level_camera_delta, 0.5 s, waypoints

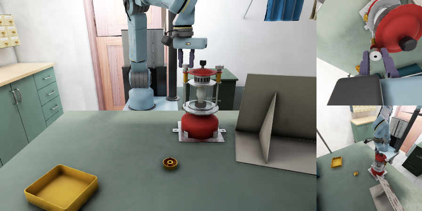R 80 142 707, 0 100 -1, 90 -1 -43, 26. Base. Camera 405, -1 39 92, 100 3 0

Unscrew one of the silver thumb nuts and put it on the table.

R496468497500500500491 B500500500
